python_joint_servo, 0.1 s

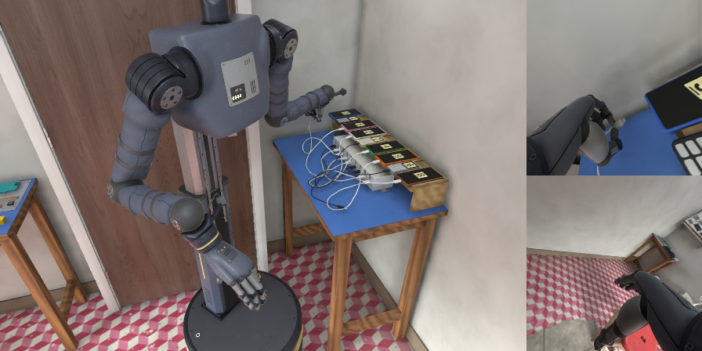R joints -28 13 17 131 28 -71 -14, 340 -300 169, 0 0 -100, 99 17 0, 96, tips 15 -12 123, 21 106 124, 4 106 125, -13 107 122, -28 104 102. L joints -18 15 83 81 -21 -77 75, -81 718 103, -7 10 -99, 88 -47 -10, 0, tips 18 -37 105, 18 -58 108, 7 -45 63, -10 -42 56, -22 -42 51. Torso joints 887. Base. Camera 752 -672 830, -55 64 -54, 78 62 -5
right.servo_j([-0.481, 0.230, 0.295, 2.293, 0.497, -1.231, -0.242])
right.gripper.move(0.096)
right.move_thumb(0.015, -0.012, 0.123)
right.move_index(0.021, 0.106, 0.124)
right.move_middle(0.004, 0.106, 0.125)
right.move_ring(-0.013, 0.107, 0.122)
right.move_little(-0.028, 0.104, 0.102)
left.servo_j([-0.308, 0.258, 1.444, 1.409, -0.362, -1.336, 1.308])
left.gripper.move(0.000)
left.move_thumb(0.018, -0.037, 0.105)
left.move_index(0.018, -0.058, 0.108)
left.move_middle(0.007, -0.045, 0.063)
left.move_ring(-0.010, -0.042, 0.056)
left.move_little(-0.022, -0.042, 0.051)
torso.move(0.887)
base.move(0.000, 0.000, 0.000)

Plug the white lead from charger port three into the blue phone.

left.servo_j([-0.332, 0.281, 1.421, 1.388, -0.310, -1.276, 1.228])
left.move_thumb(0.019, -0.052, 0.097)
left.move_index(0.022, -0.042, 0.098)
left.move_middle(0.007, -0.045, 0.062)
left.move_ring(-0.011, -0.042, 0.057)
left.move_little(-0.021, -0.042, 0.051)
